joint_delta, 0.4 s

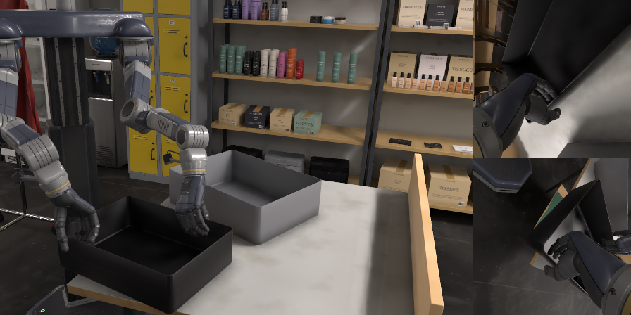R joints 3 60 -27 33 41 -80 -123, 666 -118 76, 50 -15 -85, -48 77 -42, 24, tips 15 28 125, 21 67 126, 4 66 126, -12 68 121, -27 69 109. L joints -11 62 40 33 -24 -66 -79, 699 205 76, 12 45 -88, -51 79 34, 25, tips 15 -27 124, 21 -66 126, 4 -67 125, -12 -67 121, -28 -69 109. Torso joints 690. Camera 1714 -223 654, -84 43 -33, 45 89 3

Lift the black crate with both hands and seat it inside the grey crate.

R500501500498500501500482t500509500i500489500m500491500r500494500l500492500 L500500500500500500500487t500494500i500509500m500506500r500508500l500508500
